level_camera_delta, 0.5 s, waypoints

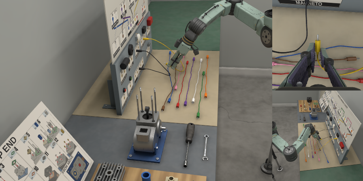R 132 744 1486, -52 85 9, 17 0 99, 12. Base. Camera 812, -4 52 86, 100 8 0

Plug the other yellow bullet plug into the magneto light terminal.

R410520521500506503488 B500500500
